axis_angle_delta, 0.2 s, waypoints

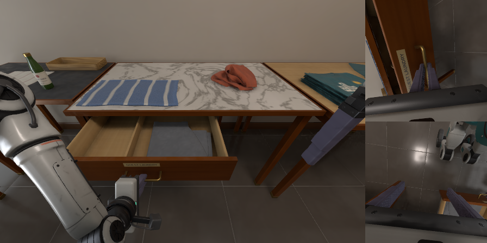R 321 -319 312, 0 0 -100, 0 100 0, 128. L 410 145 49, 77 0 -63, -63 0 -77, 10. Base. Head 0 40. Camera 156 0 541, 77 0 -64, 0 -100 0

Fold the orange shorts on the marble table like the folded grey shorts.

right position: -0.1 0.0 0.0; rotation: 0.20 -0.98 0.01 0.1
left position: -1.3 -0.2 0.2; rotation: -0.24 0.96 -0.12 0.6; gripper: 0.0
base: 0.0 0.0 0.0
